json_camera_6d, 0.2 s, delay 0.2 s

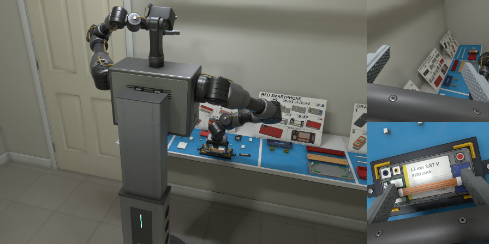R 203 153 1835, 11 52 85, 97 15 -22, 97. L -38 -490 1553, 97 -1 22, 14 80 -59, 110. Base. Camera 1033, 3 -88 -47
{"right": {"position": [0.203, 0.153, 1.835], "rotation": [0.236, -0.840, 0.489, 0.965, 0.146, -0.216], "gripper": 0.097}, "left": {"position": [-0.038, -0.490, 1.553], "rotation": [0.174, -0.604, -0.778, 0.142, 0.797, -0.587], "gripper": 0.110}, "base": [0.000, 0.000, 0.000]}

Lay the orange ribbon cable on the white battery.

{"right": {"position": [0.203, 0.159, 1.838], "rotation": [0.236, -0.840, 0.489, 0.965, 0.146, -0.216], "gripper": 0.093}, "left": {"position": [-0.038, -0.489, 1.552], "rotation": [0.174, -0.603, -0.778, 0.142, 0.797, -0.587], "gripper": 0.110}, "base": [0.000, 0.000, 0.000]}
